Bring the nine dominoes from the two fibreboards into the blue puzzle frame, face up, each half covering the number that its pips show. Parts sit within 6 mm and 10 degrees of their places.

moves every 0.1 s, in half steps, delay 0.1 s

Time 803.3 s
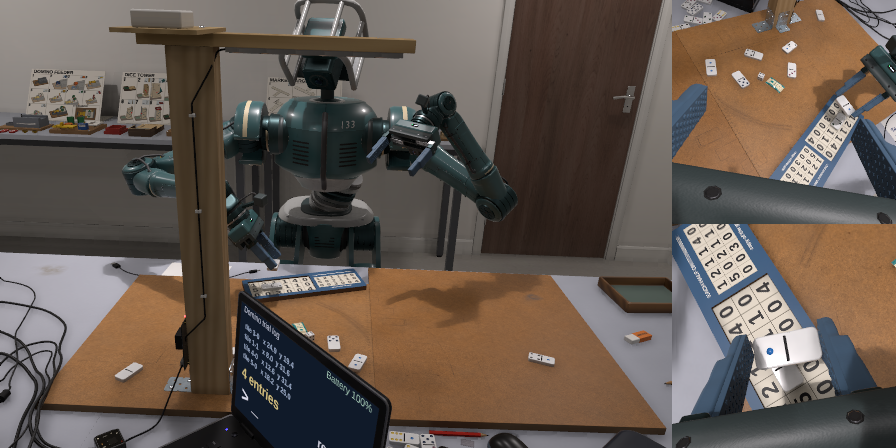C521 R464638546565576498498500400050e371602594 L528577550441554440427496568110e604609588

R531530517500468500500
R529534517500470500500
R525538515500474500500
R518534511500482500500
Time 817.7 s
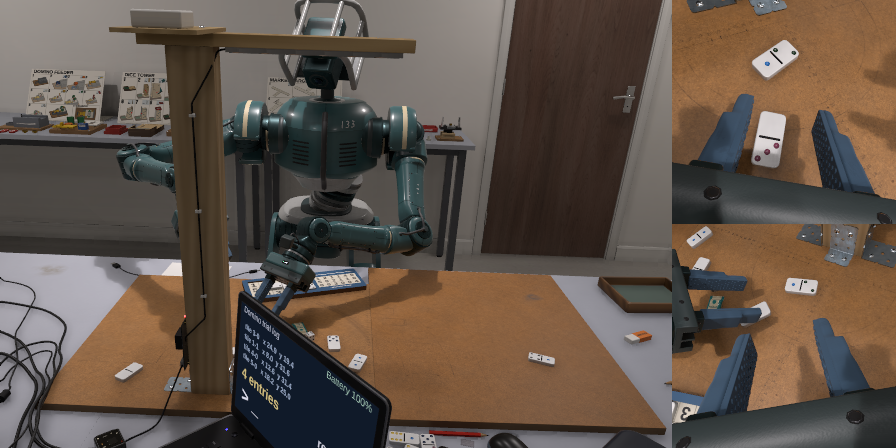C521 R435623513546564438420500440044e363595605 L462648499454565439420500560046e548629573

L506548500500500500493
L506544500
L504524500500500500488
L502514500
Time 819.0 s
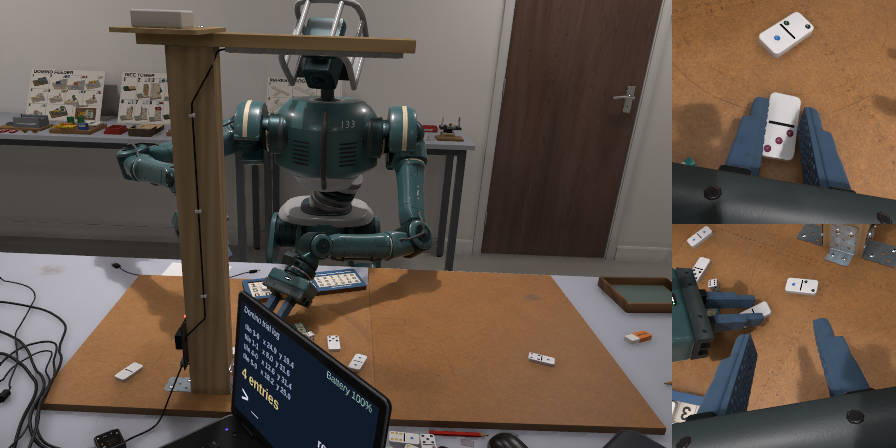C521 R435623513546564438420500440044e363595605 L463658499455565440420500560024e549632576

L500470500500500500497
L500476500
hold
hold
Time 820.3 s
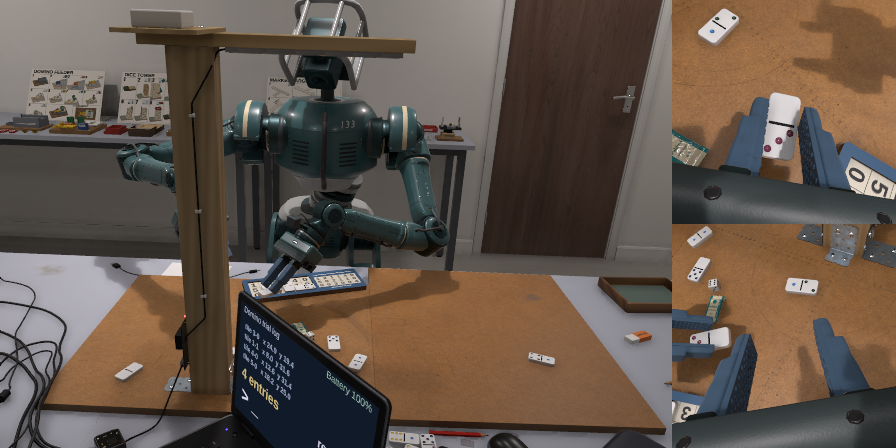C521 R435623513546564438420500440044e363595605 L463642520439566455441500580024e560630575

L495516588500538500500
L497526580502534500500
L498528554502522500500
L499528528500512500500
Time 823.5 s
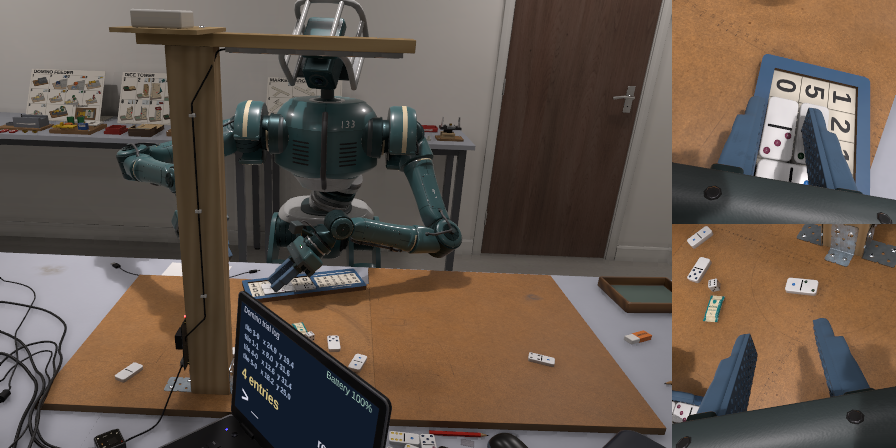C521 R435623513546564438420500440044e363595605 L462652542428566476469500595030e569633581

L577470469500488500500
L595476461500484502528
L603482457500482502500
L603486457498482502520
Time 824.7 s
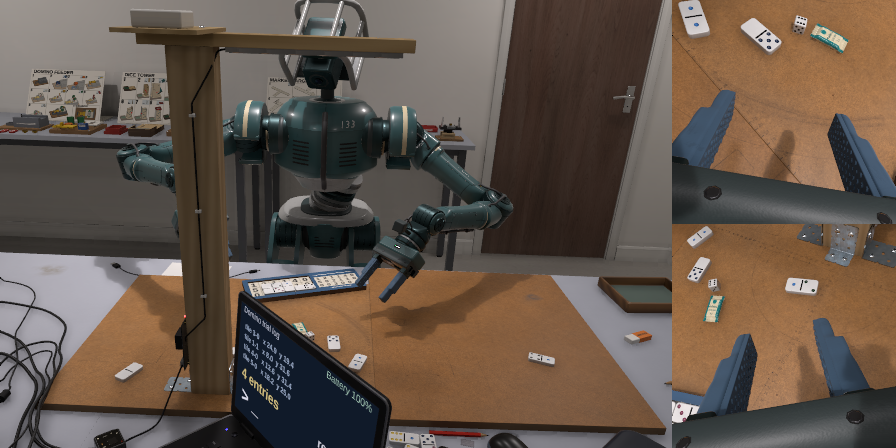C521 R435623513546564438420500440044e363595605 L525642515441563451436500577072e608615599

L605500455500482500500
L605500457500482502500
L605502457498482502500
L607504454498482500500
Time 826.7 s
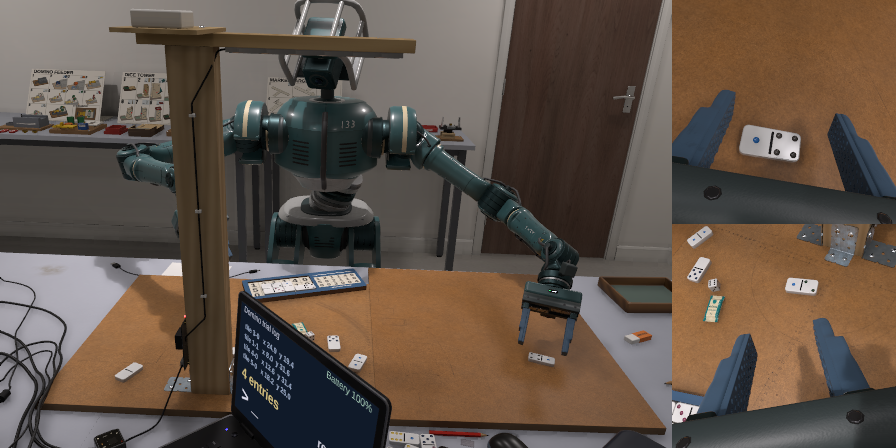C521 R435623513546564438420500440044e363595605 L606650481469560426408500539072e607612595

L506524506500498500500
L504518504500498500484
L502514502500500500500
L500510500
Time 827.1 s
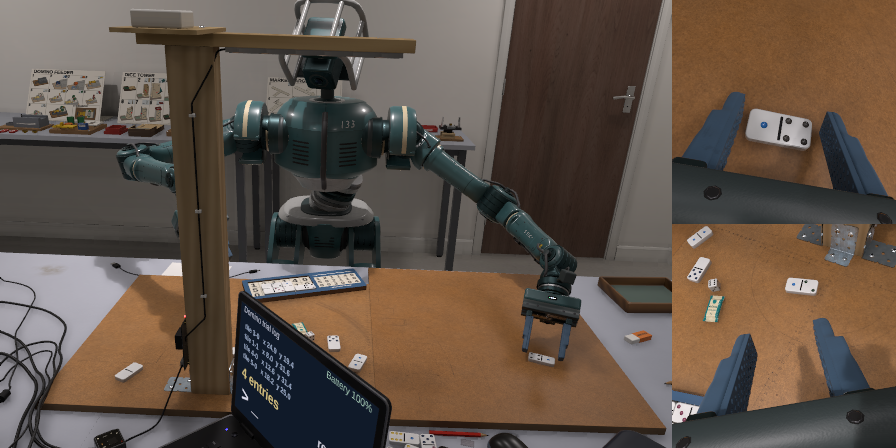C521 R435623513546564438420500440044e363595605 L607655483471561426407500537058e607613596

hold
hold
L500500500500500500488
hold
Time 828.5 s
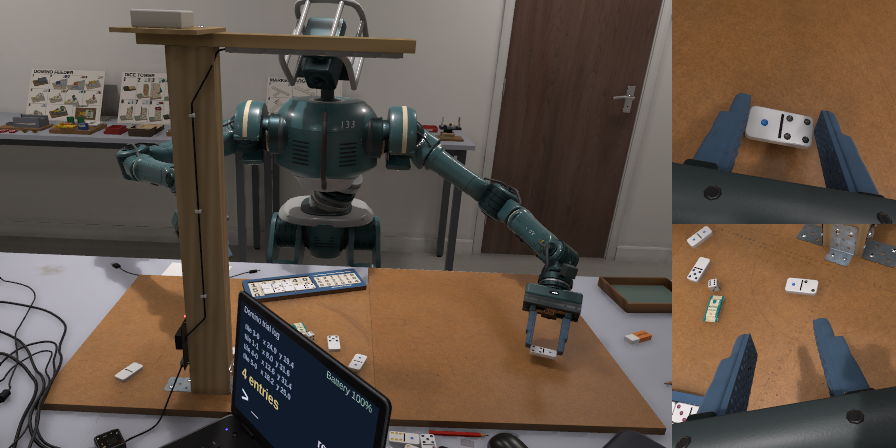C521 R435623513546564438420500440044e363595605 L607652483470560426407500538050e608612596

L465474521500502500500
L439472536500504500500
L416476547500506500500
L404480553500506500500
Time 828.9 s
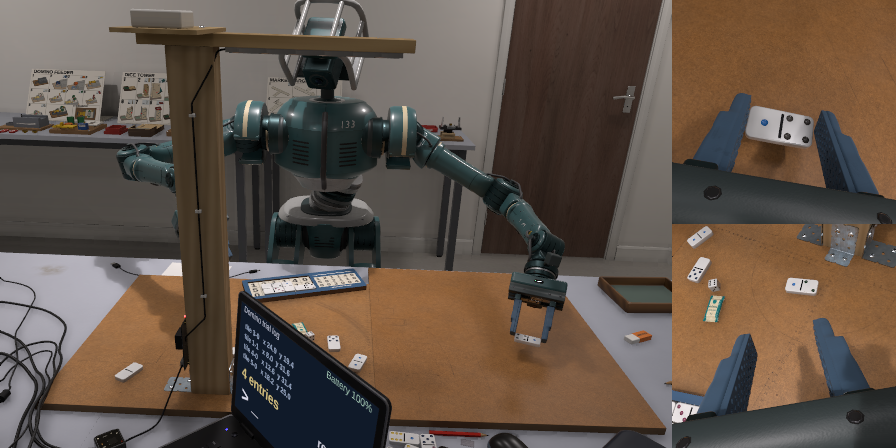C521 R435623513546564438420500440044e363595605 L598647488469560427408500539050e612610602

L402484555500508502500
L402488555500508502500
L402490555500510500500
L402490555500510500500
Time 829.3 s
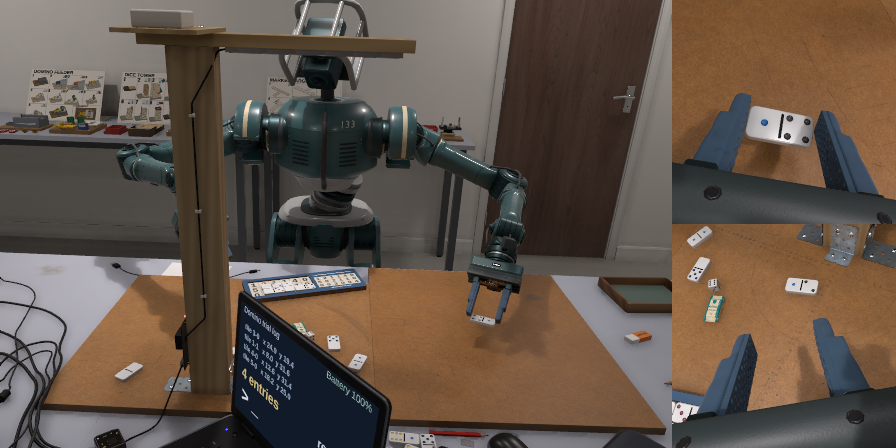C521 R435623513546564438420500440044e363595605 L577644499465560428410501544050e617605610

L402492553500512500500
L400494553500514502500
L400496553500514502500
L402496555502514500500
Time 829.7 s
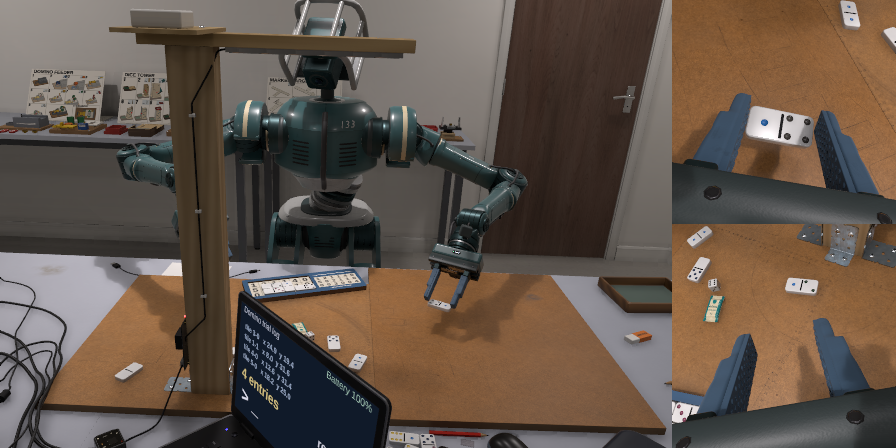C521 R435623513546564438420500440044e363595605 L555642511458560432415500552050e618605613

L402496555500516500500
L402498553500520500500
L402500555500522500500
L402502555500522500500
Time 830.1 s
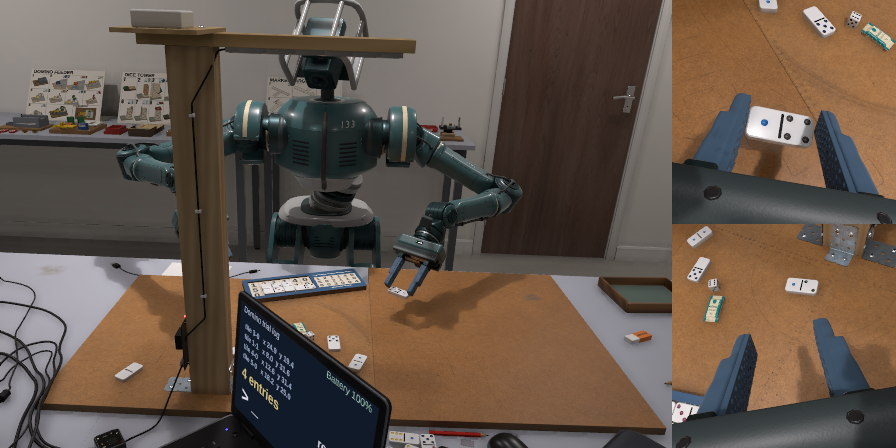C521 R435623513546564438420500440044e363595605 L534642523450561438422500563050e615611611

L402502555500524502500
L398504555500526502500
L400504553500526500500
L402506553500528500500
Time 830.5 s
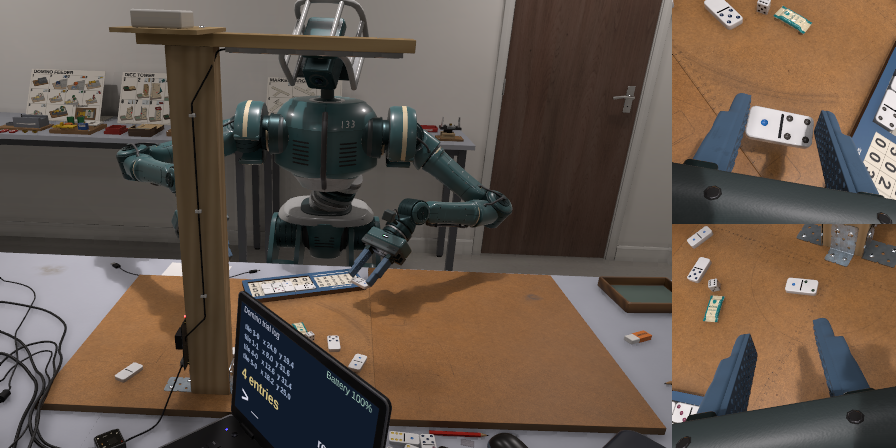C521 R435623513546564438420500440044e363595605 L512643535440560448435500576050e608620607

L402508555500530500500e453534464
L402512555500530500500e449534464
L402514555500530500500e443534464
L408520551500528500500e441532470
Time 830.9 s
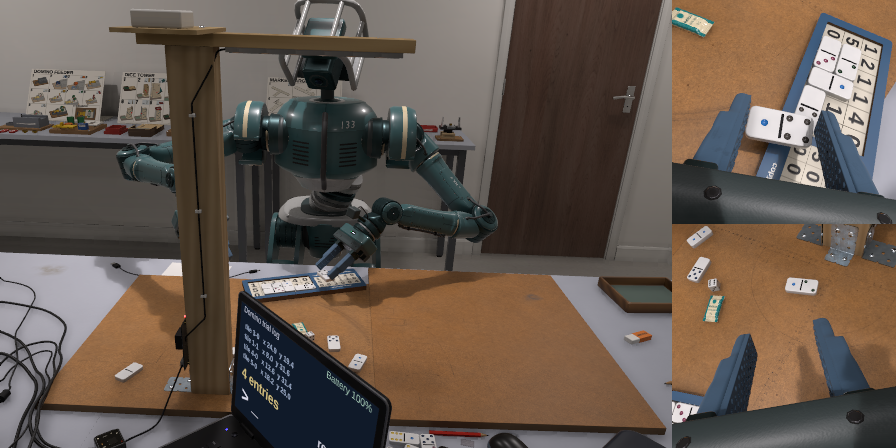C521 R435623513546564438420500440044e363595605 L490645547430560462453500588050e597629599

L418524547500526500500
L441524534500520500500
L469522519502510500500
L488514508502504502500
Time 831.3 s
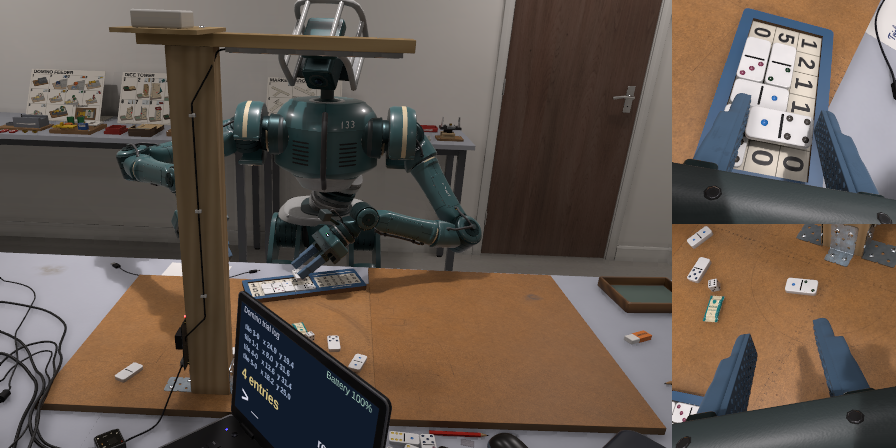C521 R435623513546564438420500440044e363595605 L475650556425561474468501595050e585635594

hold
hold
hold
L500504498
L500508496
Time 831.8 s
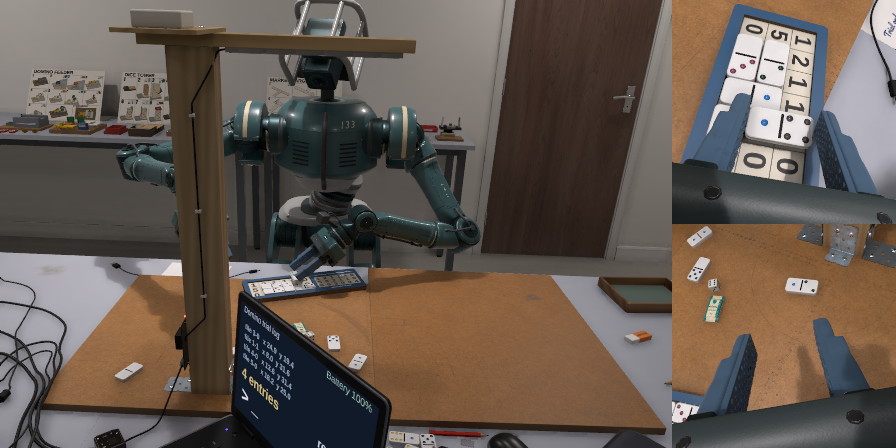C521 R435623513546564438420500440044e363595605 L474651556424560475469500595050e585636595

L500510498
L500508500
L500508500
L500506500
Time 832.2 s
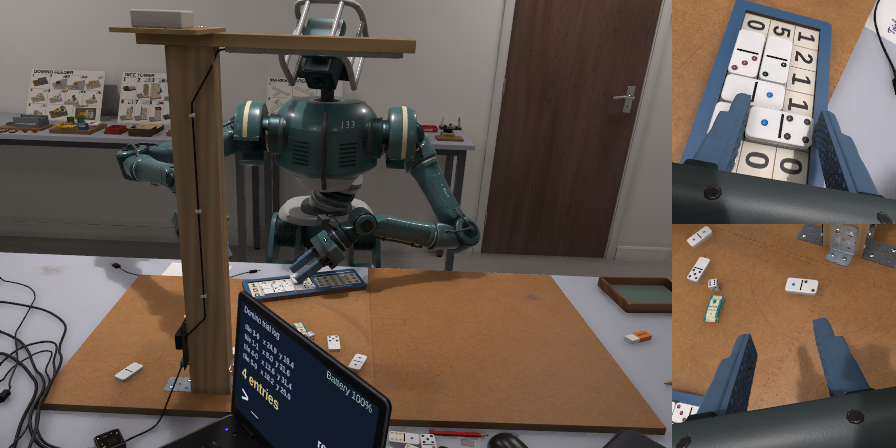C521 R435623513546564438420500440044e363595605 L474653556424560475469500595050e585636595

L498504500
L496502498
hold
hold
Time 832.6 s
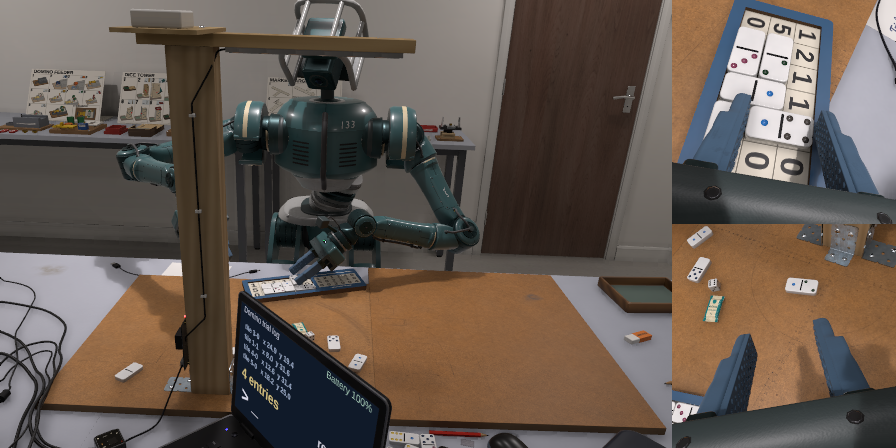C521 R435623513546564438420500440044e363595605 L474654556424560475469500595050e584636595

hold
L500500500500500500514
L500502500500500500506
hold
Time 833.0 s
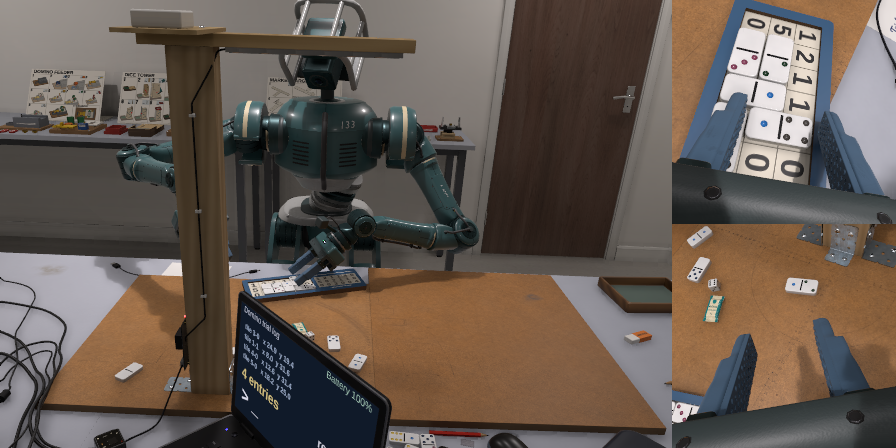C521 R435623513546564438420500440044e363595605 L474654556424560475469500595059e584636595

hold
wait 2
R482500497500506500500 L500492500
R460500493502510500500 L502480498
R436500488502516500500 L507466484500502500500
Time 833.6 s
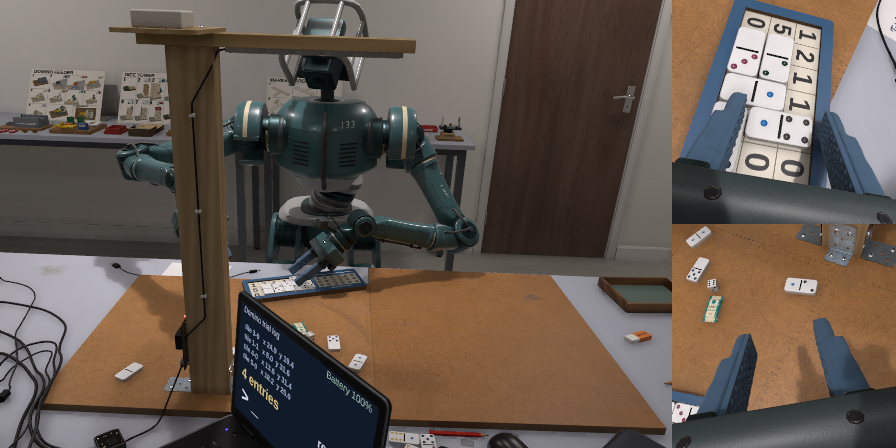C521 R434623513545564438419500442044e363595606 L474654556424560475469500595056e584636595

R421500485500520500500 L515458463500504500516
R419500483500522500500 L526460439500506498500
R425502484500520500500 L533470421500508498500
R444502490500514500500 L537478411500510500500
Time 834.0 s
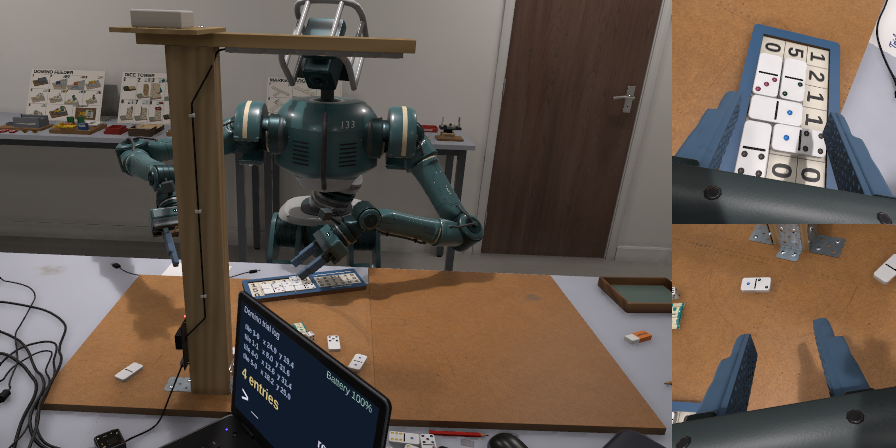C521 R419623510536564432412501453044e360592612 L477646548424561477471500596068e586631589

R464500493500510500500 L537486409500510500500
R484498497 L539492409500510500500
R496500498 L541496407500510500500
L539502409500510500500
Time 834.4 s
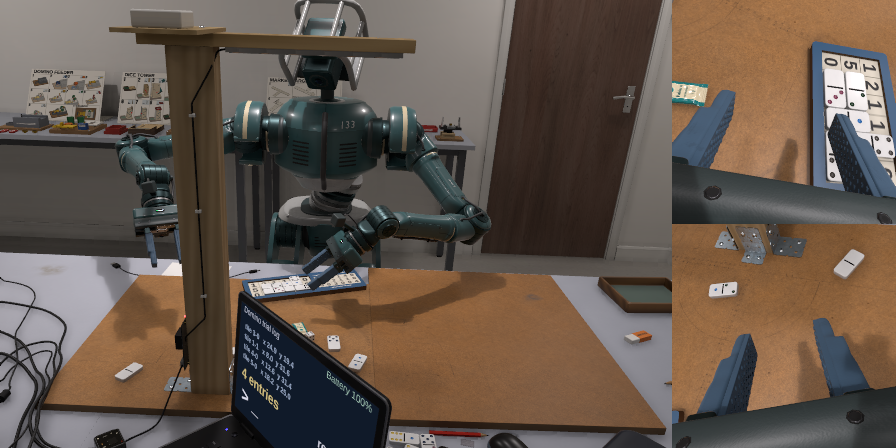C521 R410623509531564430408501460044e359591614 L485642529422560483478500598072e587623582

L539506407498508500500
R500500500 L537514409498508500500
L537520411500508500500
L535530415500508498500
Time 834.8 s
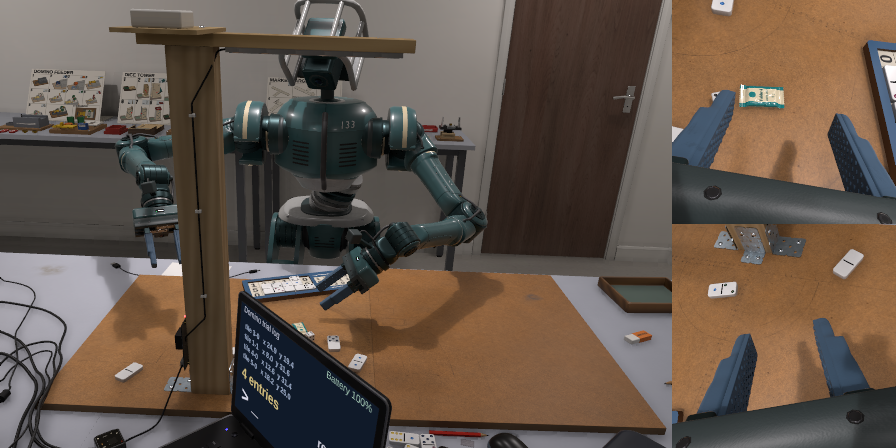C521 R410623509531564430408501460044e359591614 L493643509421560488485500599072e581619575

L532536427500506498500
L520534451498504500500
L511530474
L506520490500500498500
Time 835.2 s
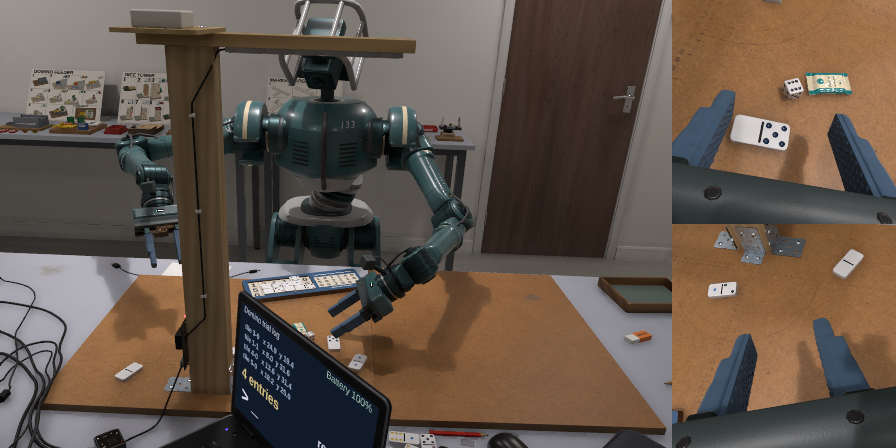C521 R410623509531564430408501460044e359591614 L500650494420560492490500600072e571616568

hold
hold
hold
L498506496500500500503
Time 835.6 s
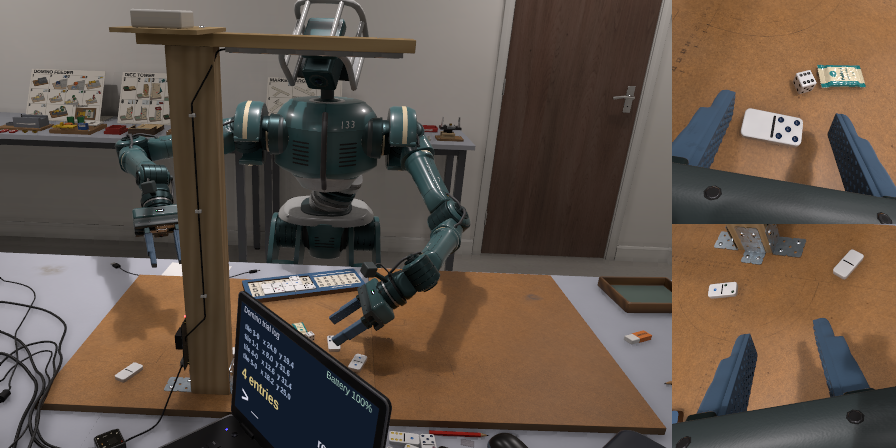C521 R410623509531564430408501460044e359591614 L500652493421560492490500600072e570616568

L494514492500500500493
L494516494
L498514496500500500487
L500512498
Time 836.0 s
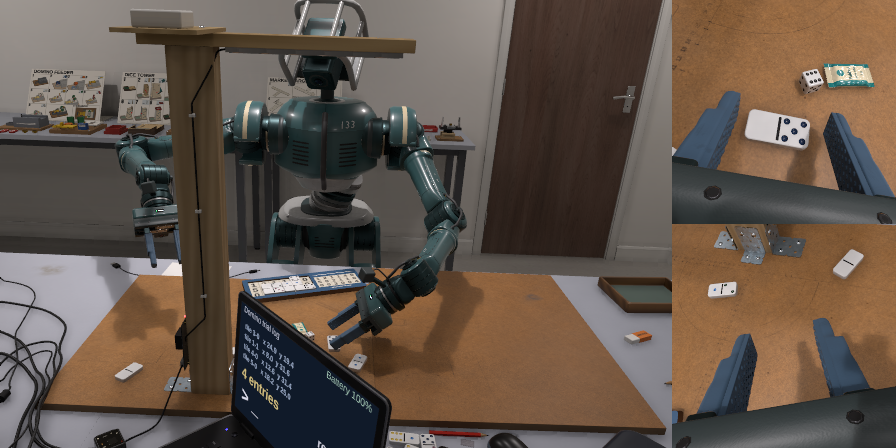C521 R410623509531564430408501460044e359591614 L499655492421560492490500600060e567616567

L500510500
L500506500
hold
hold
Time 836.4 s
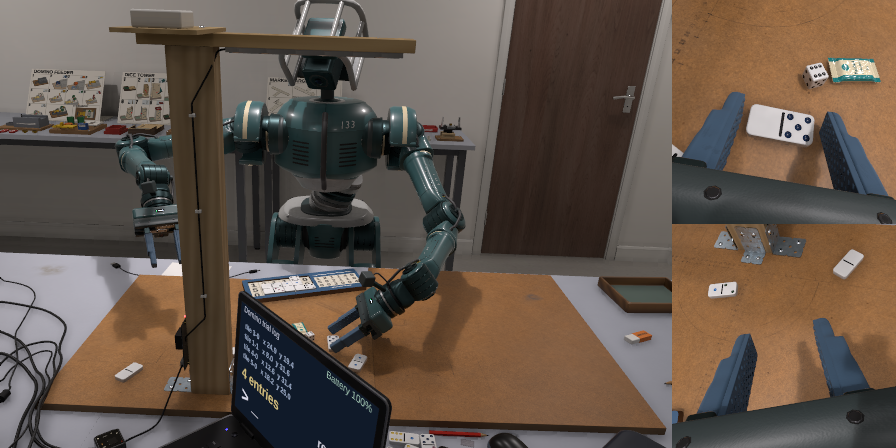C521 R410623509531564430408501460044e359591614 L499657491421560492490500600058e566617567

L500500500500500500488
hold
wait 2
L500498500
L500482500
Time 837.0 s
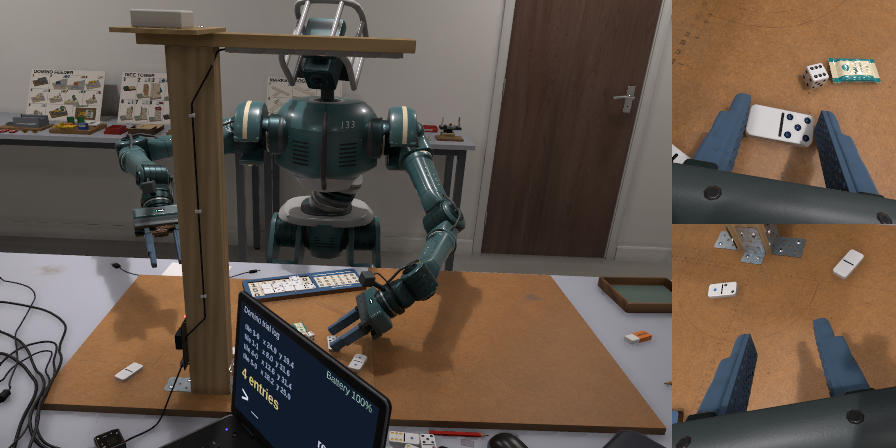C521 R410623509531564430408501460044e359591614 L499657491421560492490500600050e566617567

L500470500
L500476500
hold
hold
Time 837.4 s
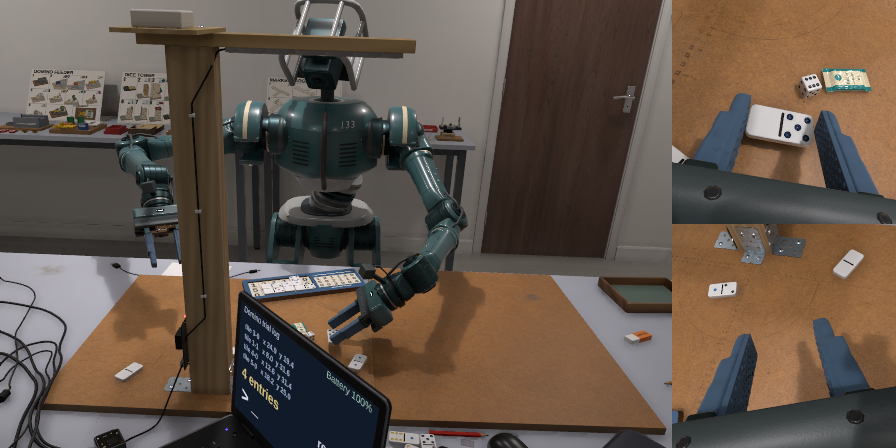C521 R410623509531564430408501460044e359591614 L499652491421560492490500600050e568615566

hold
L490484510500498500500
L479468523500496500500
L459460545498494500500
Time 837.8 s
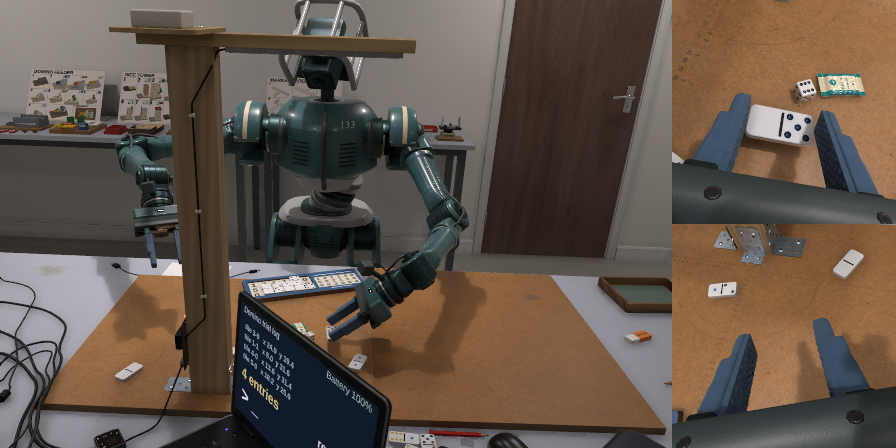C521 R410623509531564430408501460044e359591614 L498650493421560492489500599050e569615567

L442464562500492500500
L430474572500492500500
L428482576500492500500
L428488576500492502500
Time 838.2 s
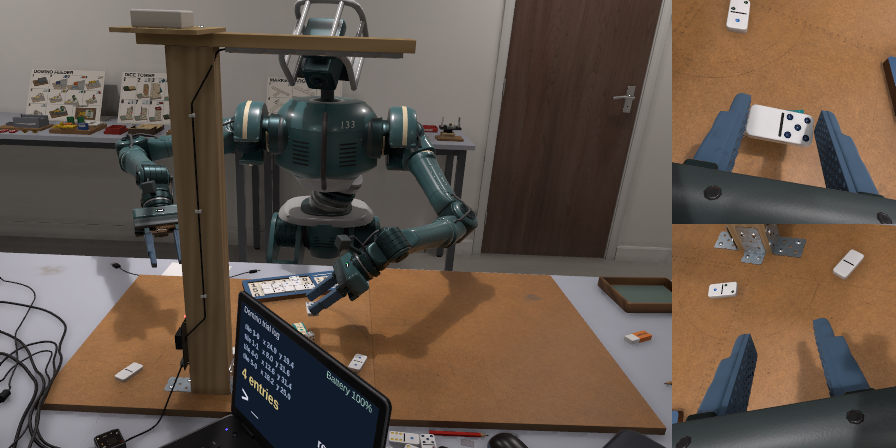C521 R410623509531564430408501460044e359591614 L485643506422561486484501599050e575618571

L426494576500490502500e492522512
L426498576500490502500
L428502576500492502500
L428508574500492500500
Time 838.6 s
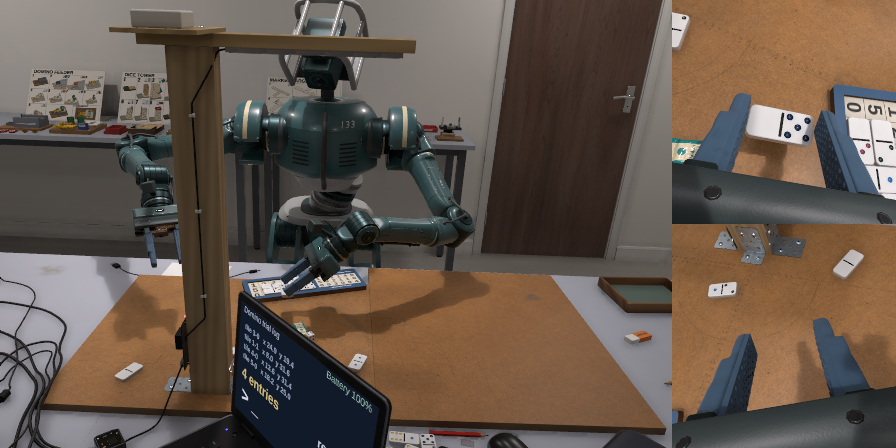C521 R410623509531564430408501460044e359591614 L468642525422560481476501597050e573623574

L428516572502490500500
L436524566502490500500
L444532558500492500500
L461532539
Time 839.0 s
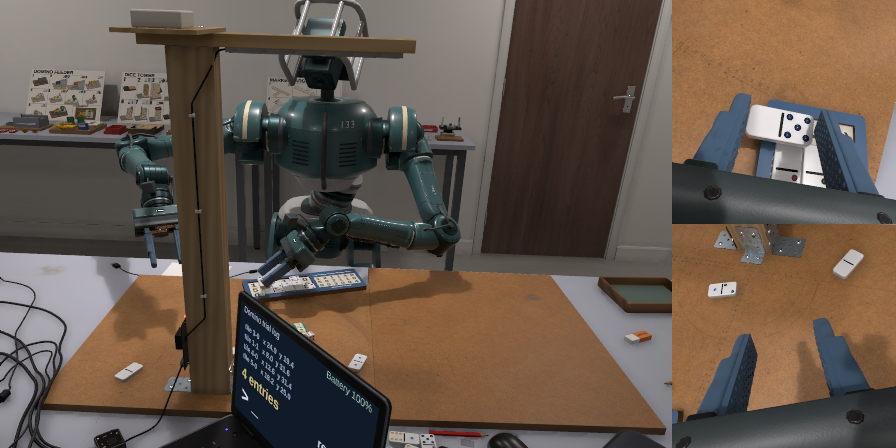C521 R410623509531564430408501460044e359591614 L455646538424561477471500596050e567628576

L481526521500498502500
L494516508
hold
hold
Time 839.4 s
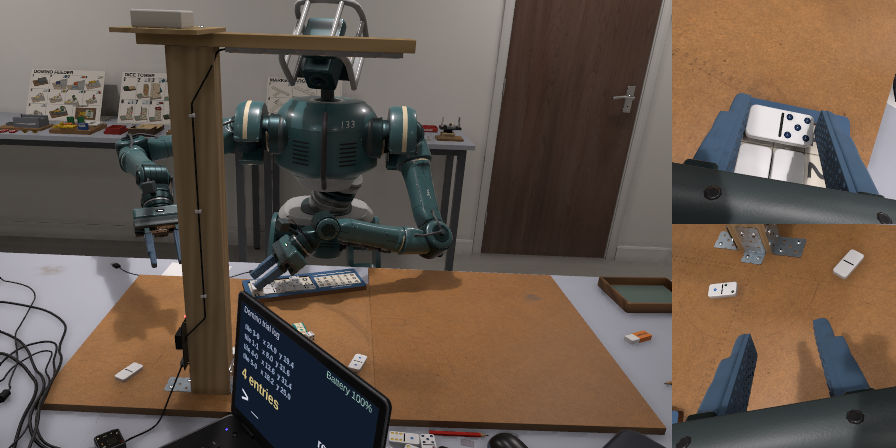C521 R410623509531564430408501460044e359591614 L451651542424560475469500595050e563633579

L500506498
L500510498
L500512500
L500510500
L500510500
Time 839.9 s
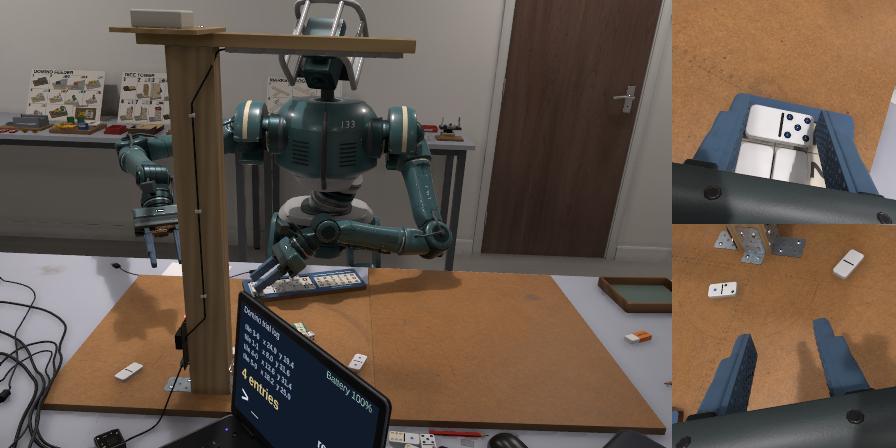C521 R410623509531564430408501460044e359591614 L451653542424560475469500595050e563634579

L500508500
L500506500
hold
L500502498
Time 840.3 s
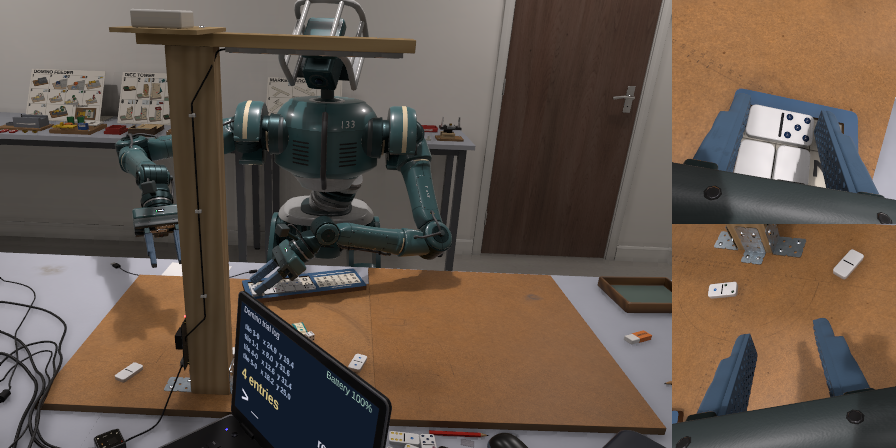C521 R410623509531564430408501460044e359591614 L451655542424560475469500595050e563634580

hold
hold
L500502500500500500514
L500502500500500500506
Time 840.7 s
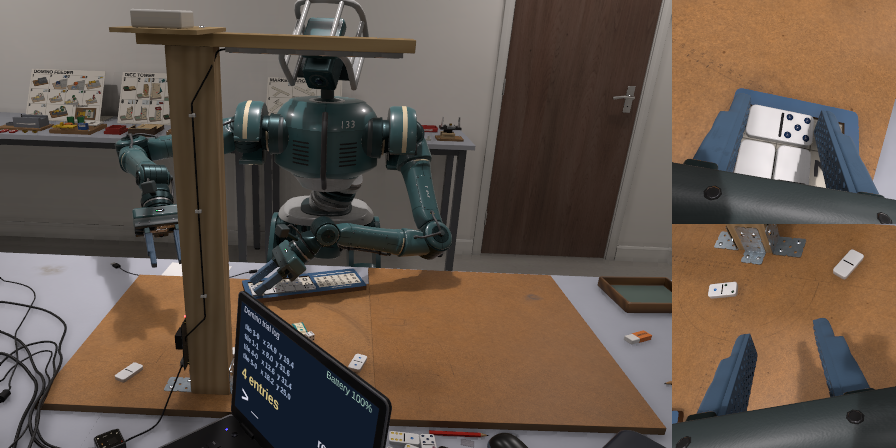C521 R410623509531564430408501460044e359591614 L451655542424560476469500595050e563634580

hold
hold
hold
hold
L500490500
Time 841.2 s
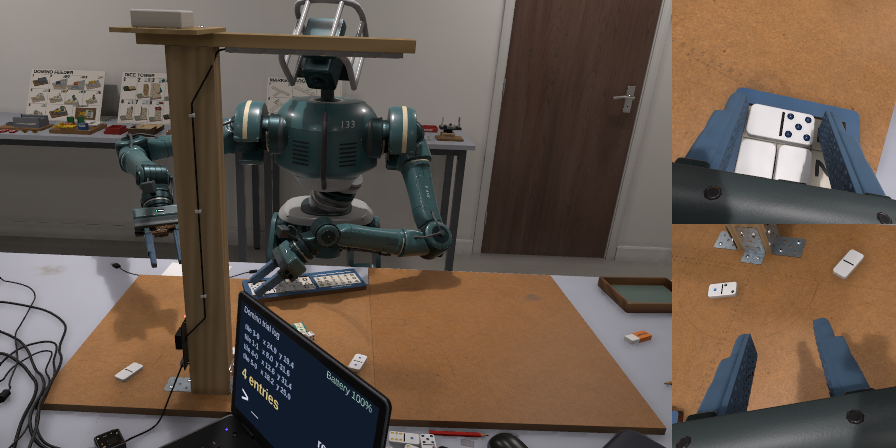C521 R410623509531564430408501460044e359591614 L451655542424560476469500595056e563634580

L504480498498498500500
L515468481500492498500
L533460463500486498490
L552460442500478498500
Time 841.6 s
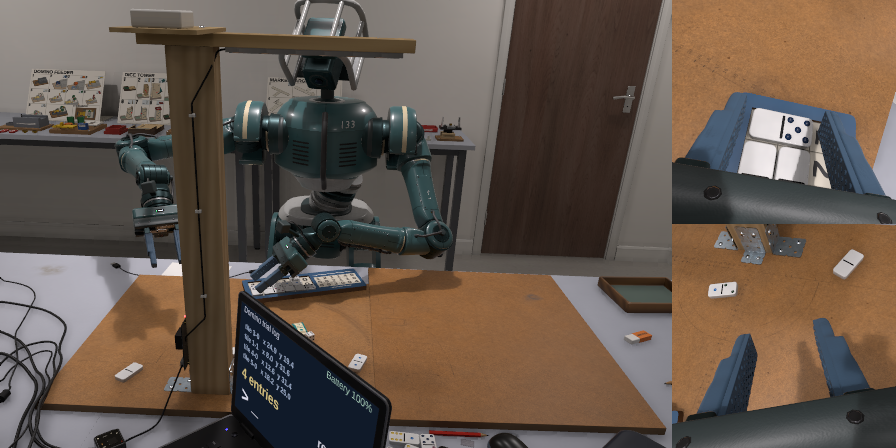C521 R410623509531564430408501460044e359591614 L452651540425560474467500594056e563633579

L568468426500472498500
L573476418502468498500
L577482413502468498500
L575486413502468498500
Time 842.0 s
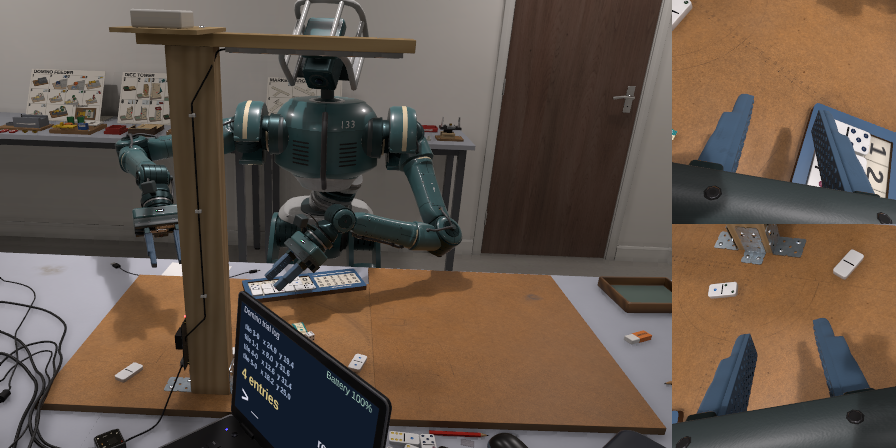C521 R410623509531564430408501460044e359591614 L466644526432562460450500586046e569630578

L579492413500466498500
L577496415500466498500
L577502415502466498500
L577504413502466498500
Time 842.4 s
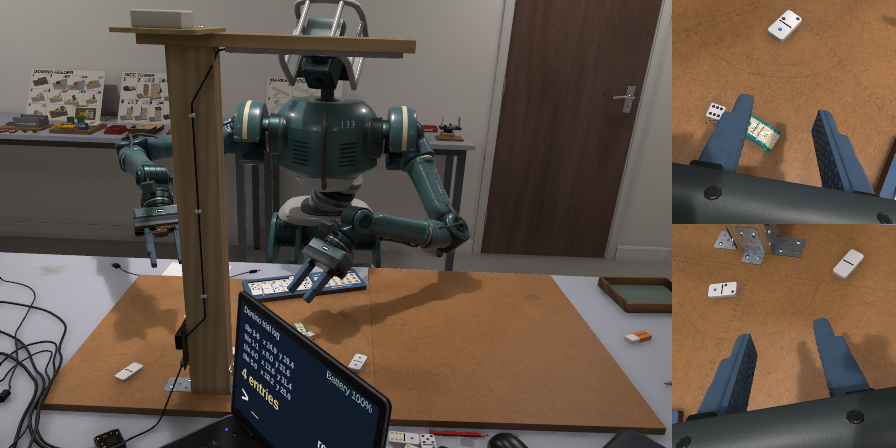C521 R410623509531564430408501460044e359591614 L482642507444563446430500572046e573627577

L577508413502468498500
L577512413502468498500
L575518417502468498500
L570526424500470498500
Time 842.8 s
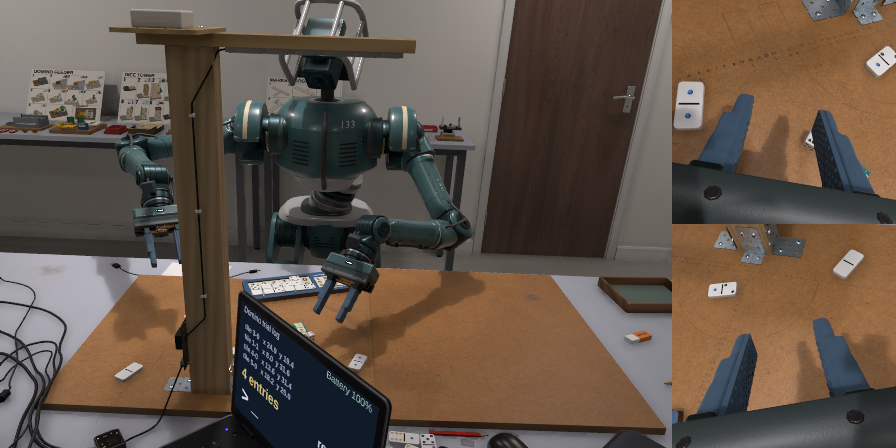C521 R410623509531564430408501460044e359591614 L499643489460565435415500553046e573625575

L560532432500474500500
L543534455500482500500
L521530477500490500500
L506518494
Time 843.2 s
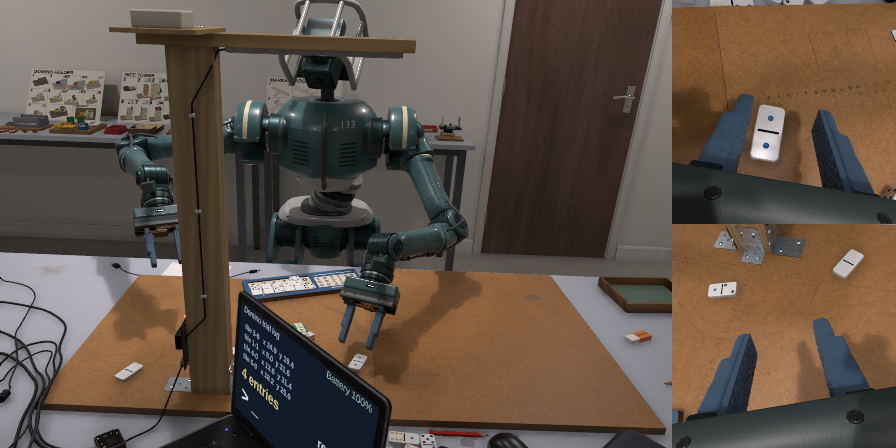C521 R410623509531564430408501460044e359591614 L512650475473566430407500536046e571624574

hold
hold
hold
L500516502500500500493
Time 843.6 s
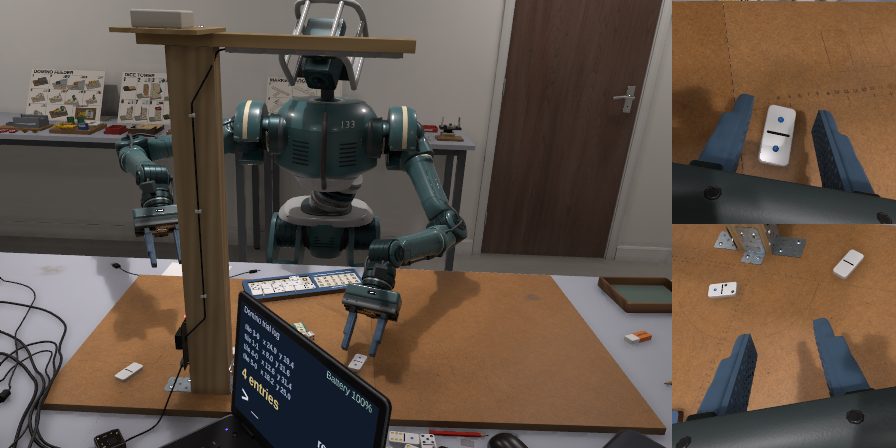C521 R410623509531564430408501460044e359591614 L513652474474565429406500535046e570625574

L500530504500502500487
L498528504
L498514502
hold
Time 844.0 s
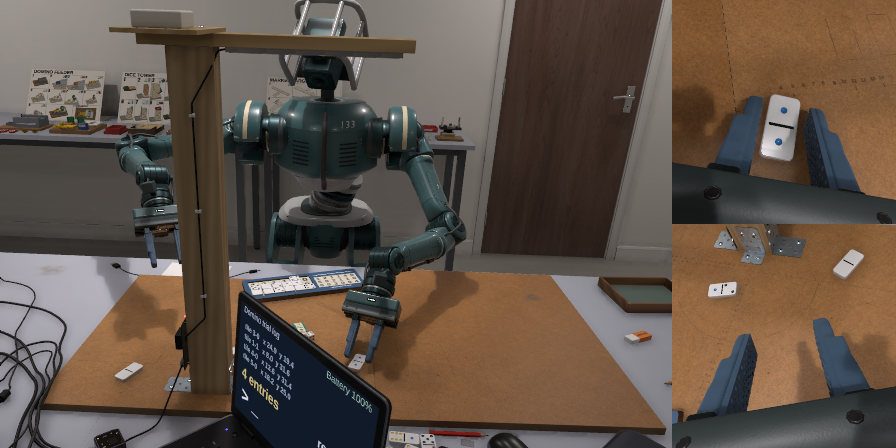C521 R410623509531564430408501460044e359591614 L513657474473565429407500536033e570626575

hold
L502500500500500500488
hold
hold
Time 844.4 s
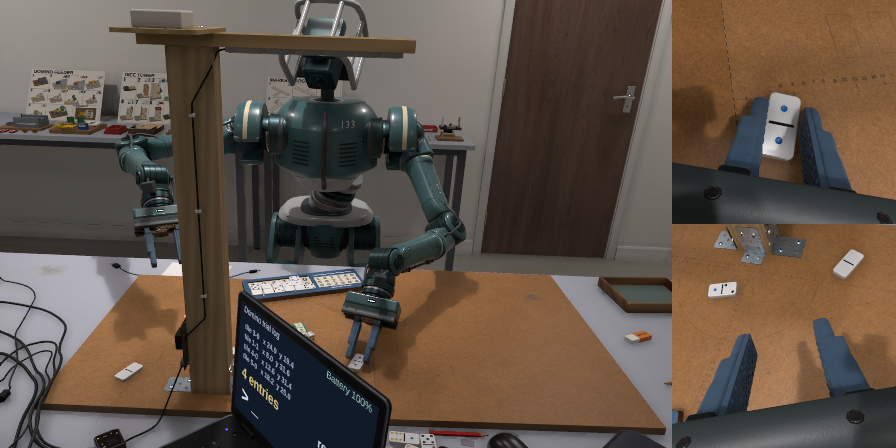C521 R410623509531564430408501460044e359591614 L513657475473565429407500536025e570626575

hold
L500496500
L500482500
L500470500
L500476500
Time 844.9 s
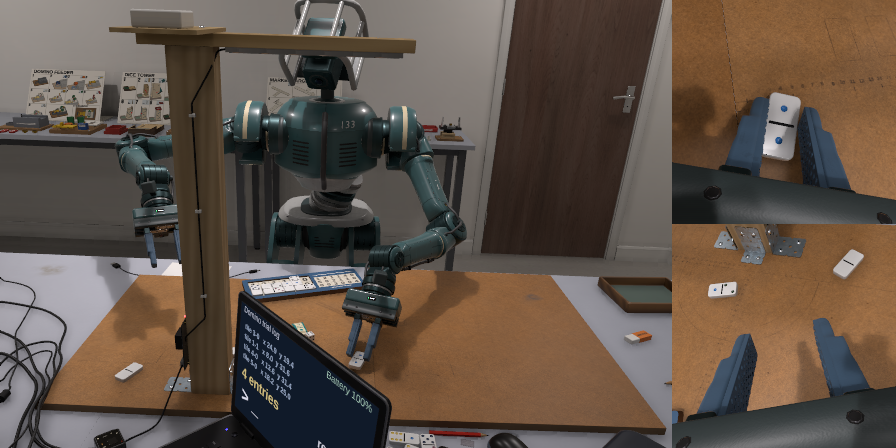C521 R410623509531564430408501460044e359591614 L513655475473565429407500536024e570626575

hold
hold
hold
L492484512500504500500
L483470529500510500500
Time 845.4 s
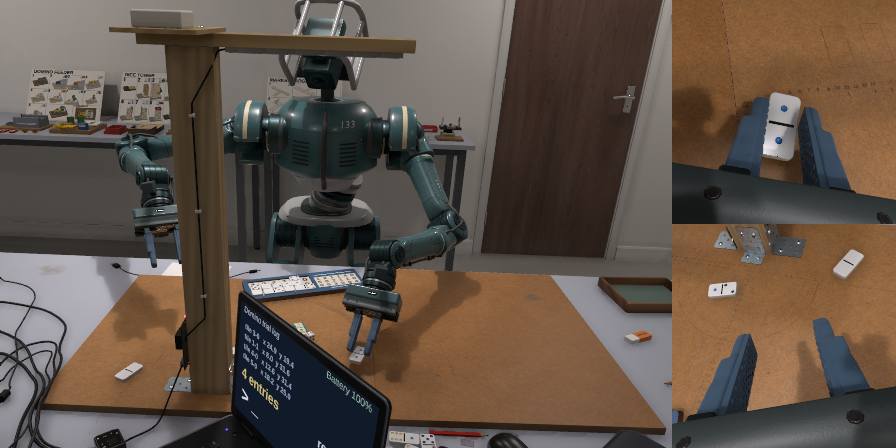C521 R410623509531564430408501460044e359591614 L513653475473565429407500536024e571625574

L468464553500516498500
L454468576500524498500
L445474588500528500500e529502515
L445482590502528500500
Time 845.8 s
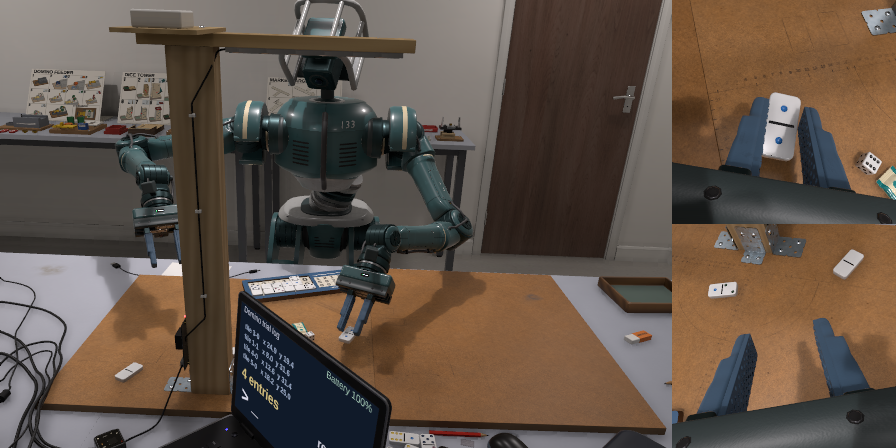C521 R410623509531564430408501460044e359591614 L506646485466565433411501546024e575625576

L443488592502528500500
L443490592502530500500
L443494594502530500500
L445498592500530500500
